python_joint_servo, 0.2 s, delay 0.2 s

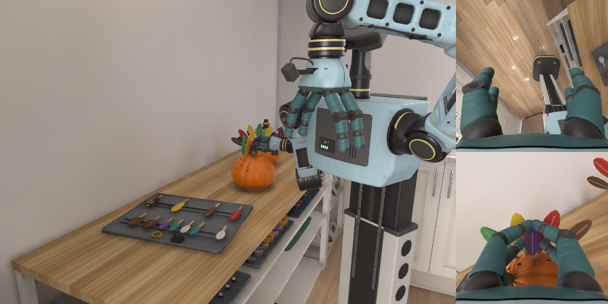R joints -16 -1 127 96 95 -67 50, -89 -689 196, 50 -86 -3, -74 -41 -54, 0, tips 19 -4 130, 19 6 131, -19 20 131, -19 -18 131. L joints 150 39 -127 85 -48 102 -55, 449 239 457, 0 0 -100, 0 -100 0, 112, tips 19 66 131, 19 -66 131, -19 -66 131, -19 66 131. Torso joints 761. Base. Camera 907 668 587, -51 -82 -25, -85 53 -1
right.servo_j([-0.284, -0.012, 2.222, 1.674, 1.662, -1.162, 0.867])
right.gripper.move(0.000)
right.move_thumb(0.019, -0.004, 0.130)
right.move_index(0.019, 0.006, 0.131)
right.move_middle(-0.019, 0.020, 0.131)
right.move_ring(-0.019, -0.018, 0.131)
left.servo_j([2.625, 0.686, -2.209, 1.487, -0.833, 1.777, -0.953])
left.gripper.move(0.112)
left.move_thumb(0.019, 0.066, 0.131)
left.move_index(0.019, -0.066, 0.131)
left.move_middle(-0.019, -0.066, 0.131)
left.move_ring(-0.019, 0.066, 0.131)
torso.move(0.761)
base.move(0.000, 0.000, 0.000)

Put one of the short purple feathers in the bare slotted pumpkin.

right.servo_j([-0.272, -0.021, 2.218, 1.673, 1.664, -1.161, 0.851])
right.move_thumb(0.019, 0.013, 0.120)
right.move_index(0.019, -0.021, 0.113)
right.move_middle(-0.019, -0.011, 0.116)
right.move_ring(-0.019, 0.012, 0.116)
